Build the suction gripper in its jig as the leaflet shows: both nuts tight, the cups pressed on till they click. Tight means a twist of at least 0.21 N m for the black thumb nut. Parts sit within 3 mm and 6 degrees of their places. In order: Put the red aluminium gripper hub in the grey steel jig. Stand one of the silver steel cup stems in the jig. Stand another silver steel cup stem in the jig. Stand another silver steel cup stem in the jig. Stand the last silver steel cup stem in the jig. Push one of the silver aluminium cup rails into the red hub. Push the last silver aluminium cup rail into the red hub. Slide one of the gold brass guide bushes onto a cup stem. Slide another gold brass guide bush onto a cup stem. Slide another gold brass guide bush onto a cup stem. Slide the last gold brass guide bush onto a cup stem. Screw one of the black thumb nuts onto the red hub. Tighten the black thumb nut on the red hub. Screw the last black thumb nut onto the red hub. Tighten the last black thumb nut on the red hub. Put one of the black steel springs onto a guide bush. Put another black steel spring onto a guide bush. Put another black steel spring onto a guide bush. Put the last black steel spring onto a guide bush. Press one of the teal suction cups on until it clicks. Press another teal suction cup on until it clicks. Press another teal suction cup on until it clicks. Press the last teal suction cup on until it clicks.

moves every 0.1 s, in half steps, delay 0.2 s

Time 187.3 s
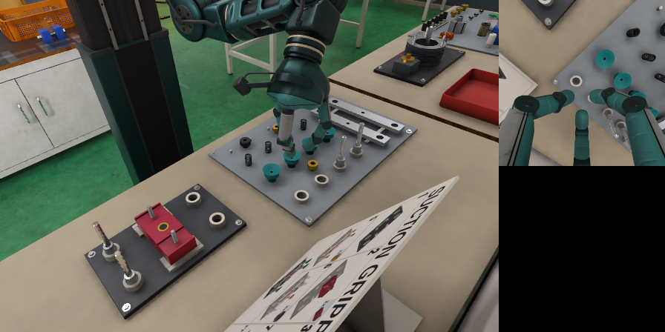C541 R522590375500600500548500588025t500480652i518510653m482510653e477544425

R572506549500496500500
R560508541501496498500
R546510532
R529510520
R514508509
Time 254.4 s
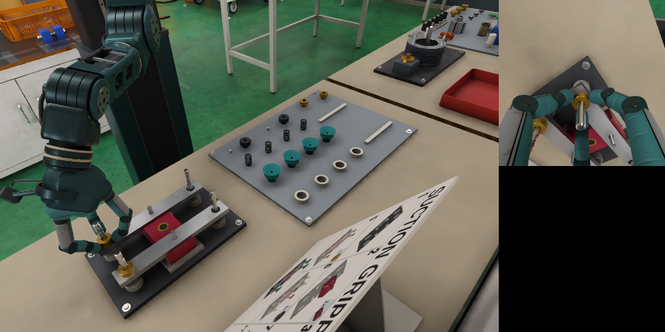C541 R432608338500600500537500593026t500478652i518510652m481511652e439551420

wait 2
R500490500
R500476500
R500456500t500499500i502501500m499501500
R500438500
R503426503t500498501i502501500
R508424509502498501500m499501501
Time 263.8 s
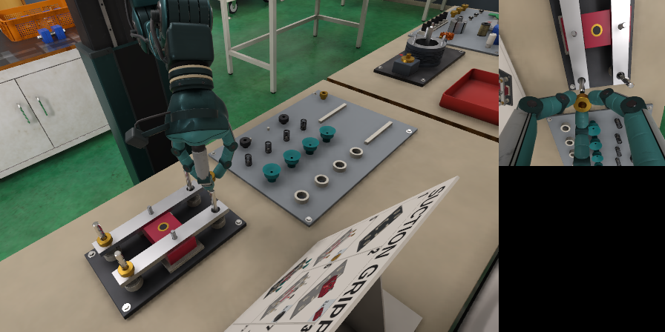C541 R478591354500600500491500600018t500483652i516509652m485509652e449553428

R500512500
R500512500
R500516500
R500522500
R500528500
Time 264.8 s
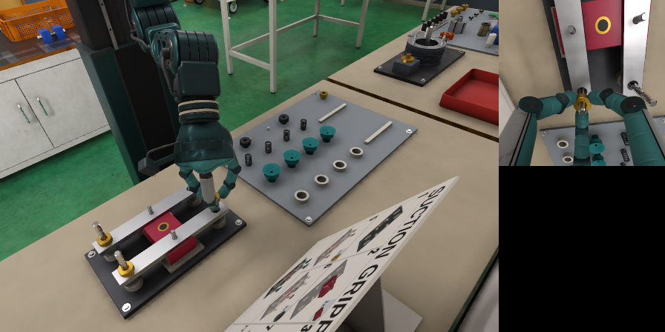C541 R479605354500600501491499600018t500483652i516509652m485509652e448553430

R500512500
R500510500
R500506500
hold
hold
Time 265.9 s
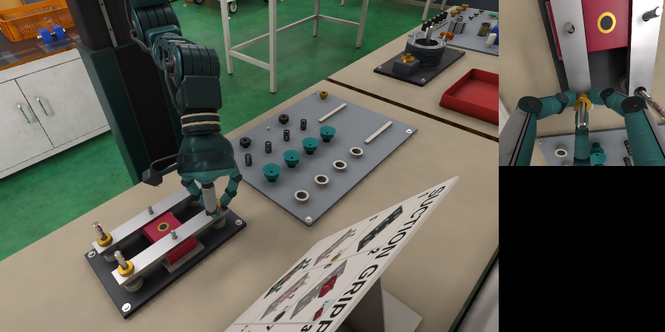C541 R478608354500600500491500600021t500482652i517510652m484509653e448553430

Rt500495500i504502500m496502500
Ri502501500
Rt500496501m496502500
Rt500498500
Rm499500500
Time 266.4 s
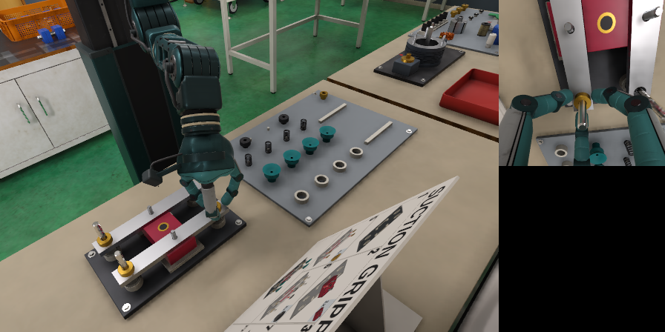C541 R478609354500600500491500600030t500477652i520512652m480512652e448553430

hold
hold
R500488500i501500500
R500474500
R500456500
R502438501
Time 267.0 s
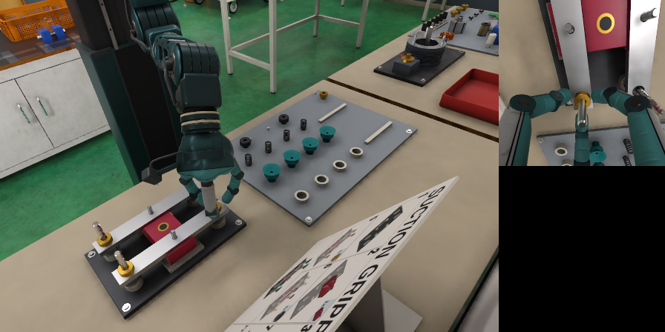C541 R478606354500600500491500600031t500476652i520512652m479512652e448553430

R503426503
R507424511
R522436537
R538456563
R551486582
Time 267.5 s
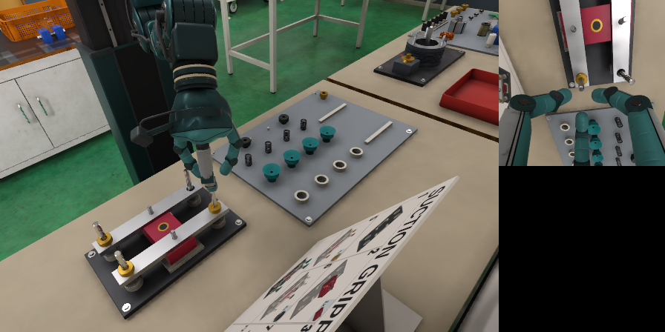C541 R481587357501600500491500600032t500476652i521512652m479512652e450553430

R557510590
R557520595500498500500
R556522592
R555522590
R555522590
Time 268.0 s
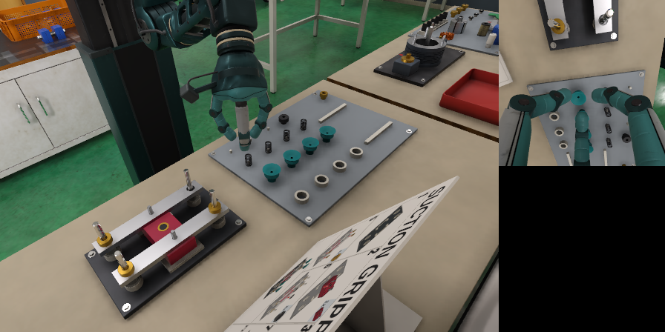C541 R496589382500600499491501600032t500476652i521512652m479512652e448555441

R556520592
R556520592
R556522592
R557520590502498501500
R557520590
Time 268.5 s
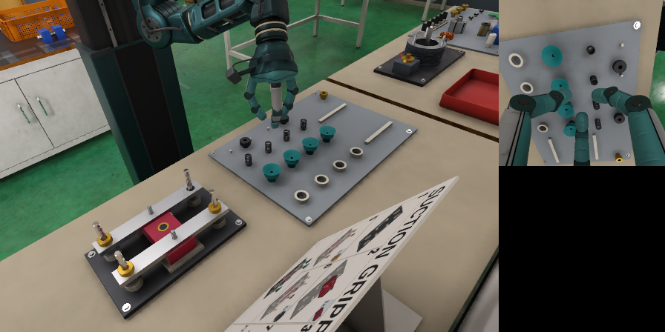C541 R511594408500600499491501600032t500476652i521512652m479512652e449555445

R557520590
R557520590
R556520592
R557518590
R557518590
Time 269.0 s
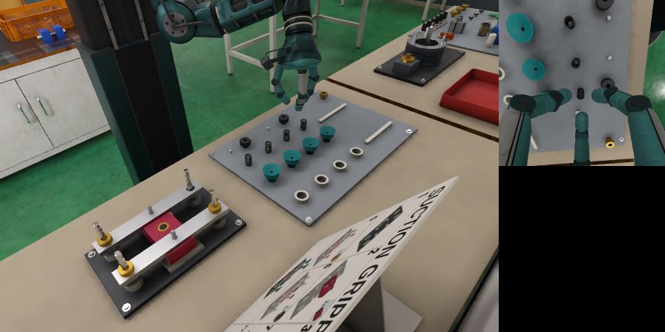C541 R527600433500600499490501599032t500476652i521512652m479512652e460553448

R556520592503498499500
R555520590
R552518585
R548516579
R540516564
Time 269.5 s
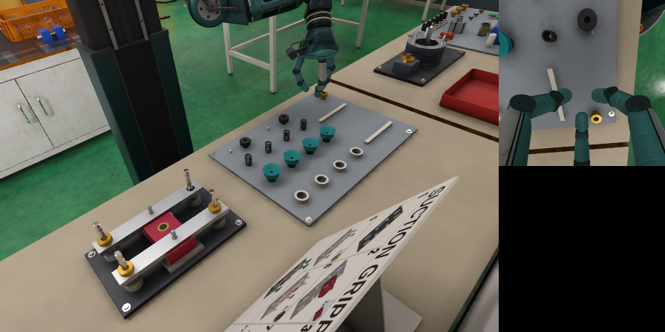C541 R542606458500600500489500599032t500476652i521512652m479512652e476547458

R531516548
R518514529
R508510515
R503506505
hold
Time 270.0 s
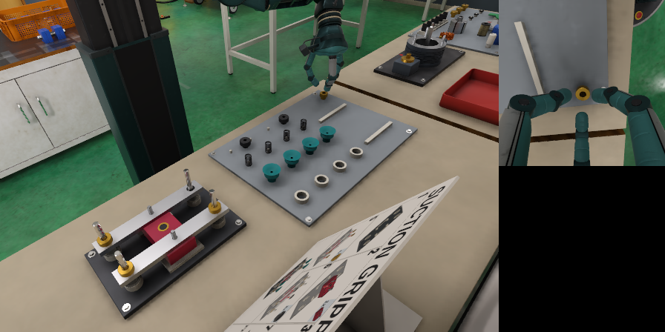C541 R549610470500600500489500599032t500476652i521512652m479512652e486540465

hold
R500510500
R498520499
R500526500
R501528498
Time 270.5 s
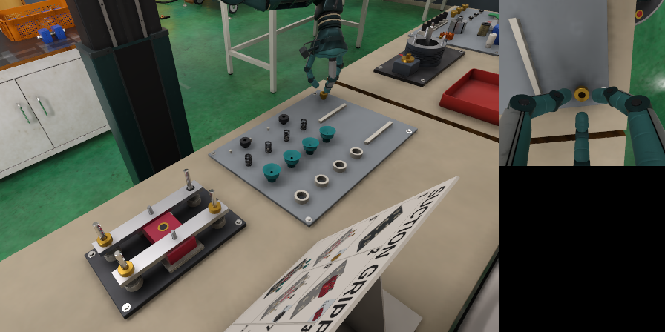C541 R549612470500600500489500599032t500476652i521512652m479512652e487539465

R501522498
R498514499
R500506500
R500502500
hold
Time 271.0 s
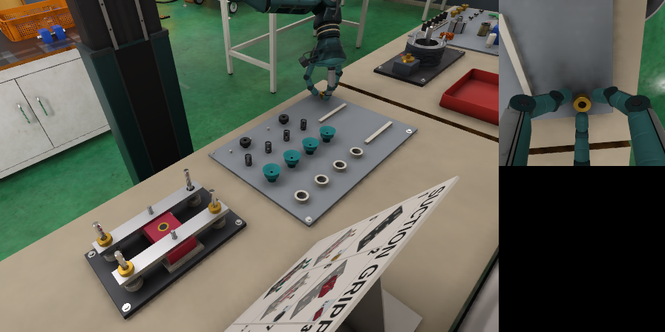C541 R549617469500600500489500599032t500476652i521512652m479512652e488538465

hold
Rt500504500i496498500m504498500
hold
Rt500504500i496498500m504498500
Rt500504500i496498500m504498500
Rt500504500i496498500m504498500
Rt500500499i498499499m502499499
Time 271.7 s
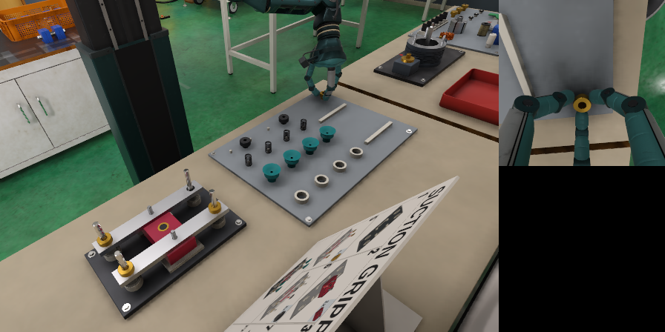C541 R549617469500600500489500599022t500481652i517510652m483510653e488538465

Rt500503498i493496496m507496496
Rt500508496i489493493m511493493
Rt500510496i488493493m513493493
Rt500509496
R500494500
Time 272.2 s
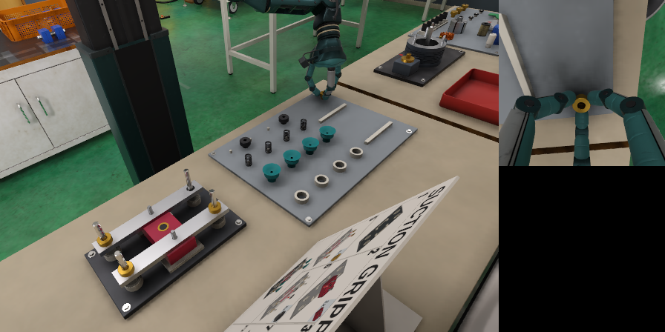C541 R549617469500600500489500599018t500482651i515508651m485509652e488538465

R500484500
R490474491
R474468470
R456468448500502500500
R441472430
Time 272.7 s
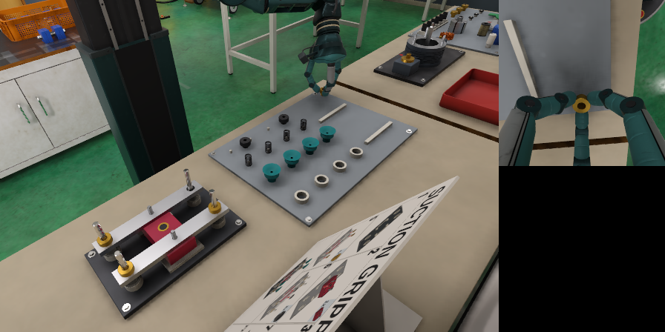C541 R547612467500600500489500599018t500483651i515508651m485509652e483542463

R431476421500502500500
R431478416500504500500
R431480416
R430482418499502502500
R430482418
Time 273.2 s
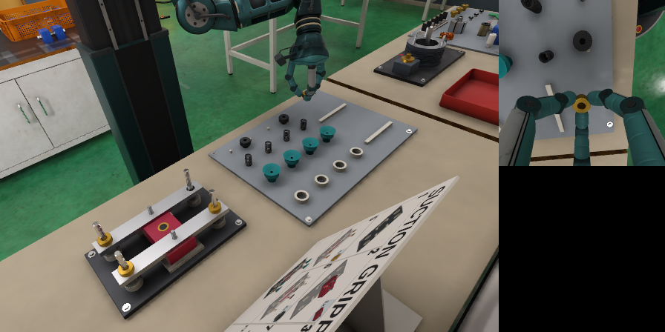C541 R529605445501600501492499600018t500483651i515508651m485509652e462552451

R432482419497502501500
R431482416497504501500
R430480418
R432480419500502500500
R432482419500504500500
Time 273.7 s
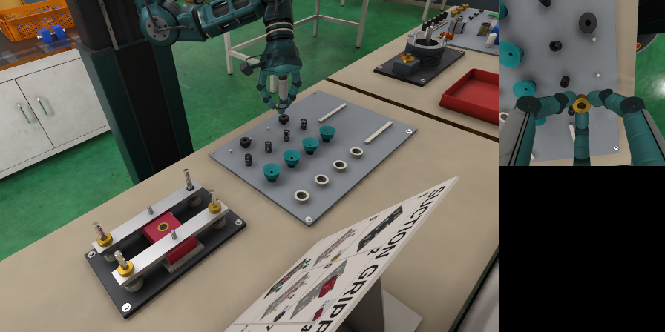C541 R510600422500600501494499600018t500483651i515508651m485509652e444555447

R430482418
R432482419497502501500
R432482419497502501500
R433482417497502501500
R433482417497504501500
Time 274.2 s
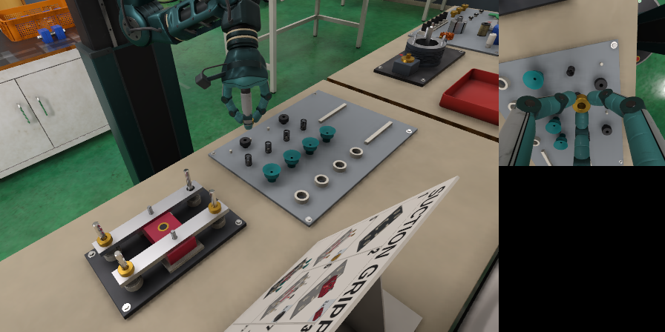C541 R490595400500600501496499600018t500483651i515508651m485509652e436555450

R433482417
R436484420498502499500
R438486425
R446490434499502502500
R457492446
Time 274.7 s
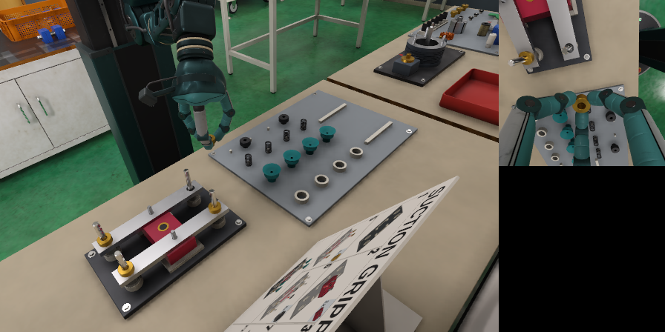C541 R472590378501600501499499600018t500483651i515508651m485509652e439555448

R470496463
R482500477
R491502489
R497502497498502499500
R500500500
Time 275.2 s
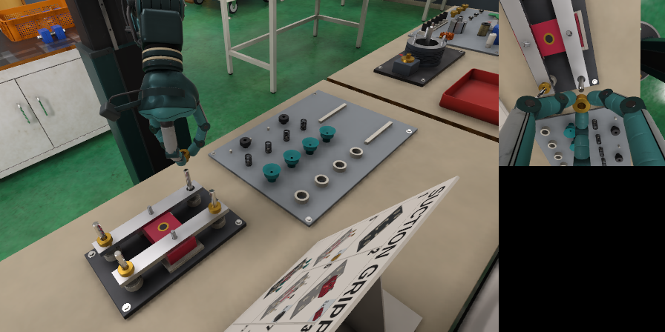C541 R464590368500600501499499600018t500483651i515508651m485509652e442555443

hold
hold
R500510500
R502520501
R501520503
R499516502
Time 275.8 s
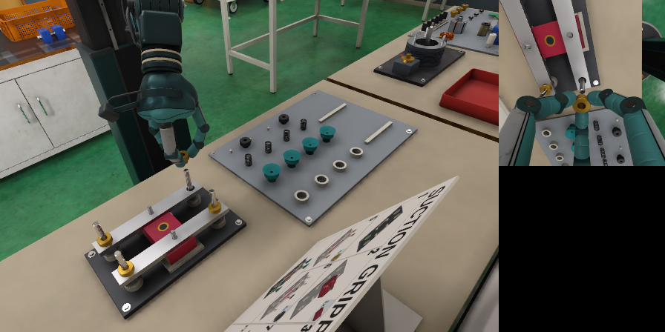C541 R464591368500600500500500600018t500483651i515508651m485509652e441555444

R500514500i490493495m511492494
R500514500i490493495m511492494
R500518500i490493495m511492494
R500524500i489493494m511492493
R500532500i489493494m511492493
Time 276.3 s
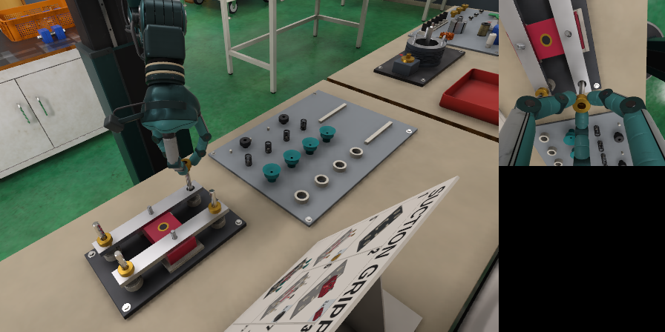C541 R464596368500600500500500600018t500483651i515509652m485509652e441555445

R500536500i489493494m511492493
R500534500i489493494m511492494
R500528500i489493494m511492494
R500522500i489493494m511492494
R500516500i489493494m511492494
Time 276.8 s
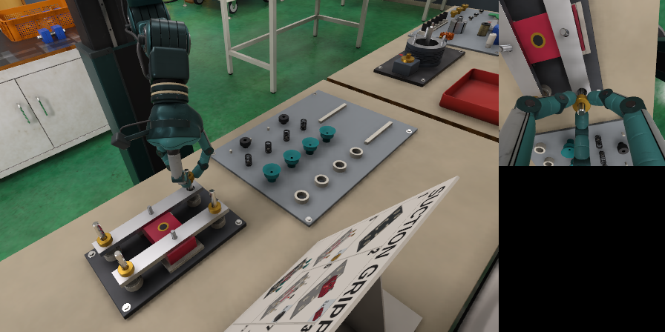C541 R464605368500600500500500600018t500483651i515509651m485509651e440555447

R500512500i489493494m511492494
R499508502i489493494m511492494
R500504500i489493494m511492494
R500502500i490493494m511492494
Ri490493494m511492494
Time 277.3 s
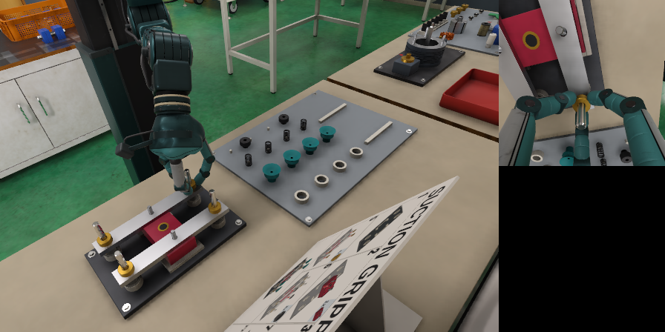C541 R464608368500600500500500600018t500483651i515509651m485509651e440556447

Ri490493495m511492494
Rt500506497i492495496m508494495
Rt500502499i497498499m503498499
Rt500499500i501500500m499500500
Rt500499500
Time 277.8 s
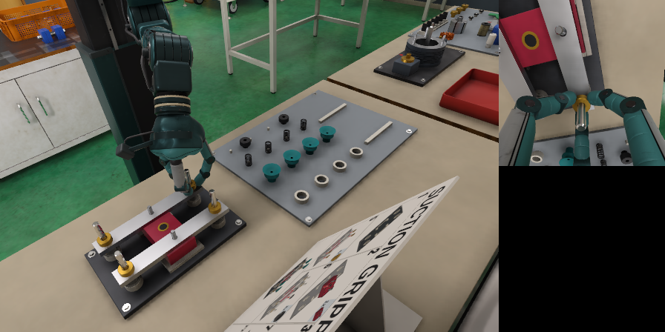C541 R464608368500600500500500600018t500483651i515509651m485509651e440556447

Rt500498500i502501500m499501500
Rt500498500m498501500
Rt500498500i502501500
Ri502501500m498501500
Rt500498500i502501500m498501500
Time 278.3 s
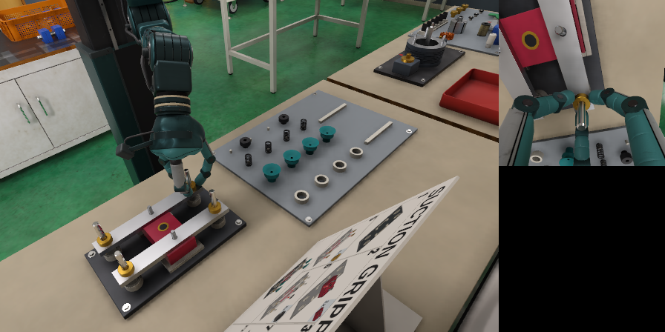C541 R464608368500600500500500600025t500479651i517510652m482510652e440555447

Ri502501500
Rt500498501
hold
Rm499501501
R500498500t500497500i503502500m497502500
R500490500
R500478500t500498500m498501500
R500458500
R500440500
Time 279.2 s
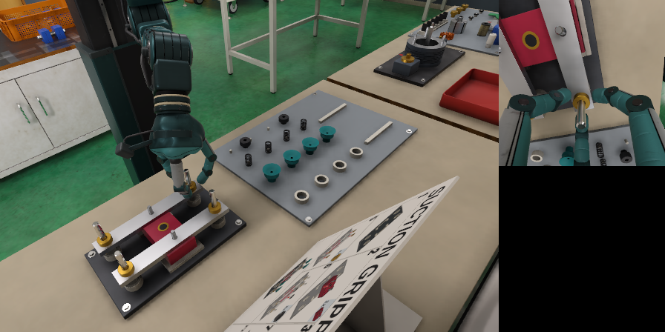C541 R464607368500600500500500600035t500474652i522513652m478513652e440556447

R504428501502502501500
R507428504502508501500
R516452509500520500500
R525480514500532500500
R529496516502536501500
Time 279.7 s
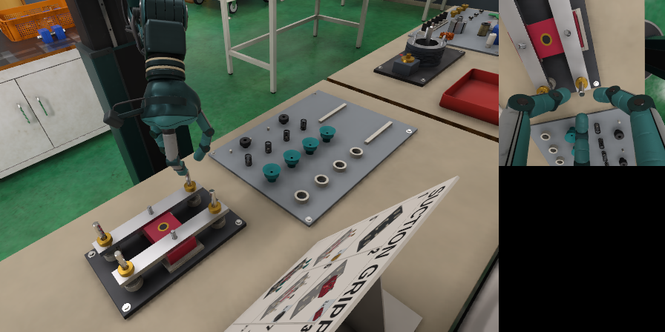C541 R465590369500600500505500600036t500474652i523513652m477513652e442555444

R528504518502536501500
R530508518500538500500
R530508518500538500500
R528506518500536500500
R528506518502536501500
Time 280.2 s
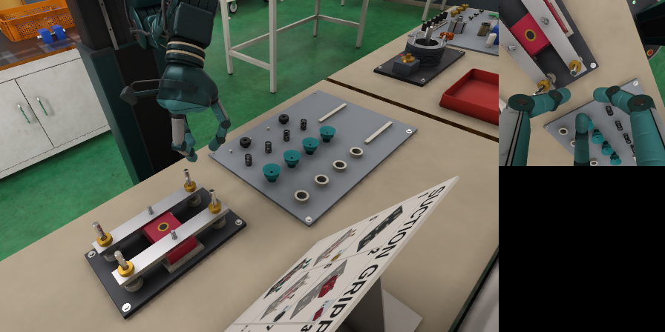C541 R473590374500600500539500592036t500474652i523513652m477513652e445555441

R527506515502534501500
R525506514500530500500
R519508513500524500500
R514510509502520501500
R509512505502512501500
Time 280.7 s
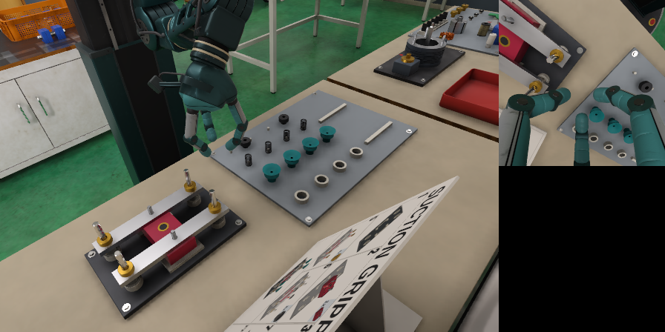C541 R480592379500600499566501575036t500474652i523513652m477513652e449554438

R505512504501506498500
hold
hold
hold
R500500500 B496500503
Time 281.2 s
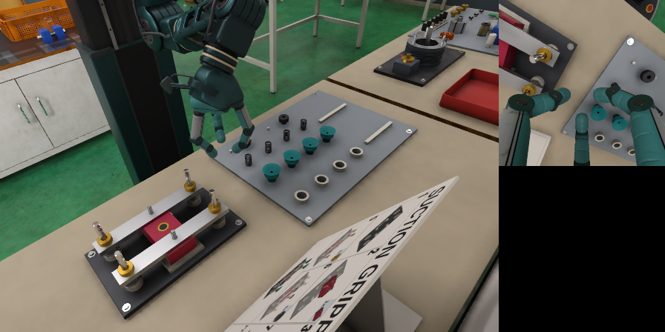C541 R482594380500600500572500569036t500474652i523513652m477513652e450554437

B483500511
B468499524
B457498537
R492494512 B456498538
B464498531
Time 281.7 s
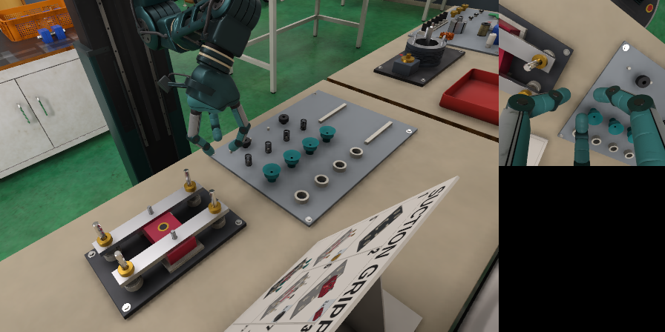C541 R479595387500600501570499572036t500474652i523513652m477513652e443554447

B478498522
hold
hold
hold
hold
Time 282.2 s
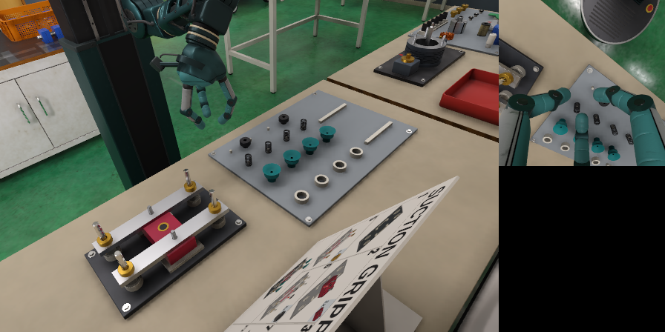C541 R474594403501600500564500577036t500474652i523513652m477513652e437554456

hold
hold
hold
R504502495
hold
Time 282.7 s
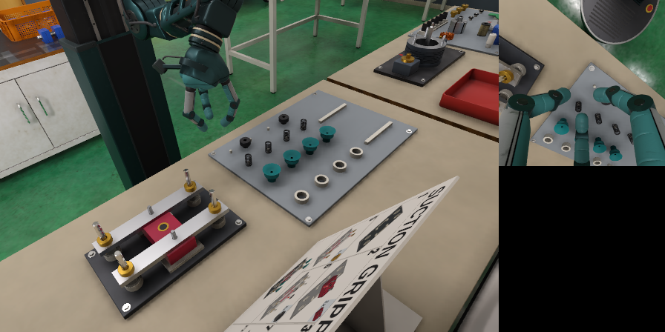C541 R474594403501600500564500576036t500474652i523513652m477513652e437554456

hold
R504496508500498500500 B500500500
R512498515500494500500
R527514521500490500500
R542534531500484500500
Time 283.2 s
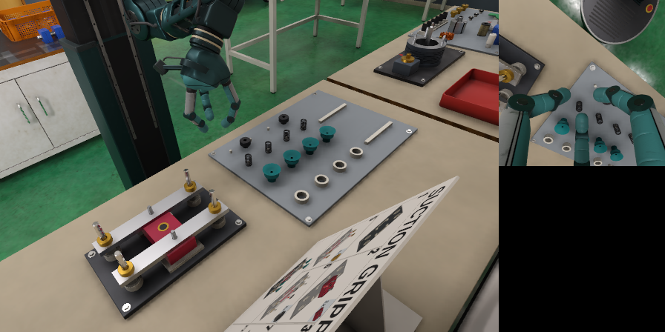C541 R476594403500600500564500577036t500474652i523513652m477513652e437554456

R551548538500482500500
R550554540500482500500
R540548532500484500500
R530538525500488500500
R518526514501492498500
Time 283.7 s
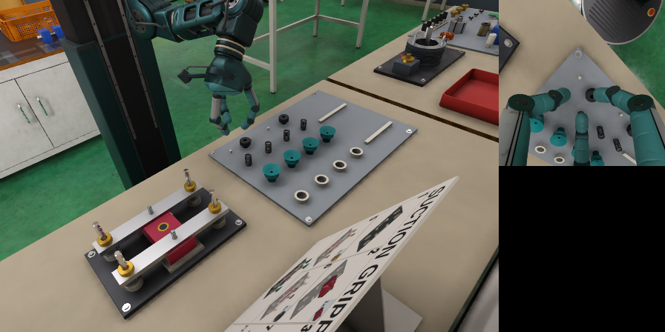C541 R487605412499600500551500586036t500474652i523513652m477513652e439554458

R510518508501496498500
hold
R500502500
hold
hold
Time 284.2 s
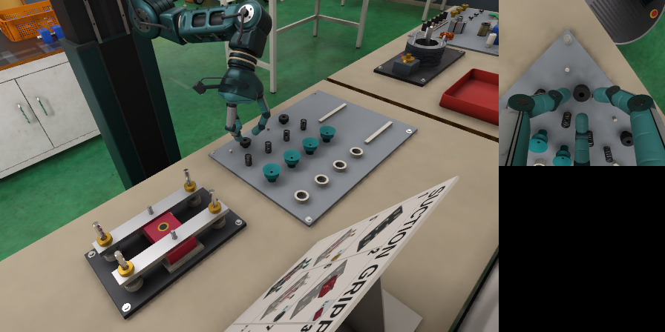C541 R491610415500600500547500588036t500474652i523513652m477513652e440554459

R500510500
R501520498
R501526498
R500528500
R500522500
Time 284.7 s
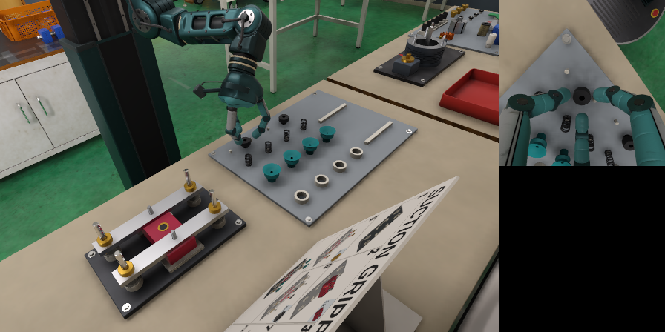C541 R491614415500600500547500588036t500474652i523513652m477513652e440554459

R500514500
hold
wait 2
Rt500505500i497498500m504498500
hold
Rt500505500i497498500m504498500
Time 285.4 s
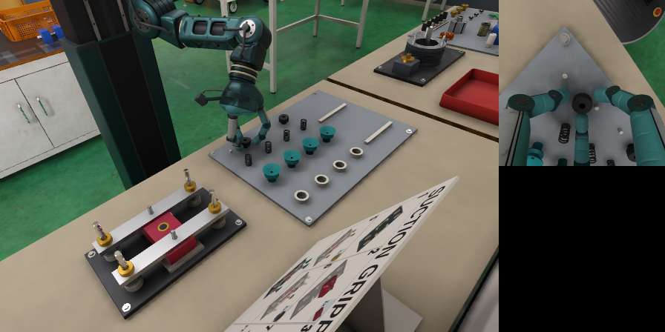C541 R491617415500600500547500588036t500474652i523513652m477513652e440554458

Rt500505500i497498500m504498500
Ri497498500m504498500
Rt500499500i497498500m501500500
Rt500502499i498499499m503498498
Rt500507497i493496497m509495496
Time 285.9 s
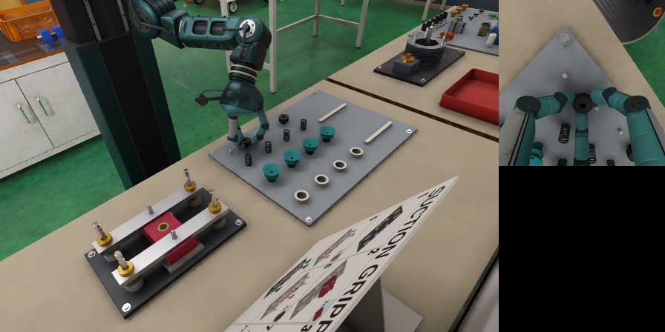C541 R491617415500600500547500588025t500481653i519511652m482511653e440554458

Rt500512495i489493494m513492493
Ri487493493m514492493
R500494500
R500486500
R499470497t500508496i490494495m511493494
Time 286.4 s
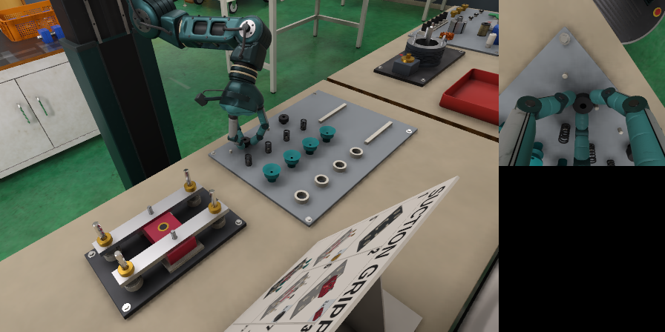C541 R491617415500600500547500588022t500482652i518510652m483510652e440554458

R496450494t500507498i492495497m509495496
R487436483500496500500
R476430465500492500500t500507497i491495496m510494496
R463434446500490500500t500509496i489494495m511493495
R453446432500488500500t500510495i488493494m513493494
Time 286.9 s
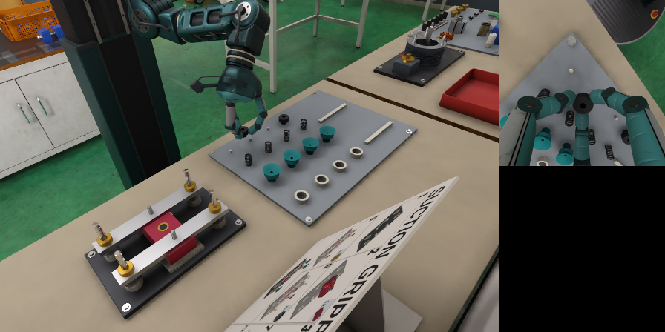C541 R489605412500600500545500589023t500482653i518510652m483510652e438554458

R447458426499488502500i487493493m513492493
R446470421499486502500
R445478419500484500500
R443482418500486500500t500508496i489494495m512493494
R443486418497486501500t500510495i488493494m513492493
